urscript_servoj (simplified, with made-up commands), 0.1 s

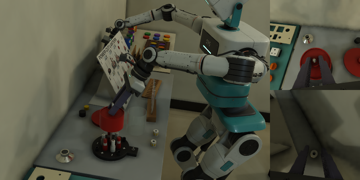R joints 99 63 -123 62 -46 49 -57, 595 -472 53, 42 32 -85, 60 -80 0, 36. L joints 120 49 -120 102 -98 60 55, 597 264 191, 53 0 -85, 0 -100 0, 23. Torso joints 290. Base. Camera 701 1246 819, -16 -86 -48, -99 15 7
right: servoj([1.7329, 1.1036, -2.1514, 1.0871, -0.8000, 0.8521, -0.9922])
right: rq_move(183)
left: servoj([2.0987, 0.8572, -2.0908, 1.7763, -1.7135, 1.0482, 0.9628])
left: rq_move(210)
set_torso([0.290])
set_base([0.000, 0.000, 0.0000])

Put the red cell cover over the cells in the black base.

right: servoj([1.7367, 1.1046, -2.1521, 1.0884, -0.8016, 0.8543, -0.9903])
left: servoj([2.0534, 0.8528, -2.1378, 1.7917, -1.7832, 0.9793, 1.0181])
left: rq_move(255)
set_torso([0.289])
set_base([0.000, 0.000, 0.0001])
